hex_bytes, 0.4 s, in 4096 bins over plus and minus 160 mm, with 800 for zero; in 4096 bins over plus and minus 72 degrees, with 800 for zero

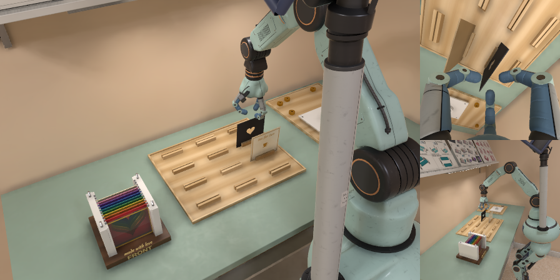R 124 733 1057, 0 100 1, -50 -1 87, 35, tips 0 -25 132, 22 13 133, -22 13 133. Base. Camera 876, -2 62 78, 100 4 0

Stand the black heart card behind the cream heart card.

8158518A780980B800D4180084C8007CB7D87F983B7D07FB800800800
